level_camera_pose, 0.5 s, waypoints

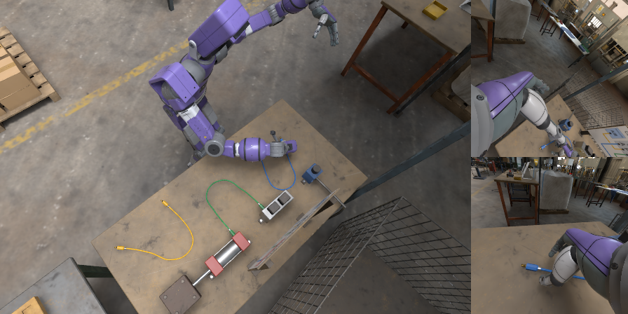R 357 1345 666, -6 90 42, 99 0 15, 29, tips 15 17 125, 15 78 126, 6 43 74, -10 40 66. L 455 890 964, -8 45 -89, -94 -33 -9, 96, tips 15 12 123, 21 -106 124, 4 -106 125, -13 -107 122. Base. Camera 1404, 6 92 40, 100 -6 0
R589836416494590542599500515029t500500500i500500500m500500500r500500500 L614723491492545411406467491096t500500500i500500500m500500500r500500500 B500500500

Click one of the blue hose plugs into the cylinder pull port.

R591838420488591541595500530029t500499500 L614723491492545411406467492096
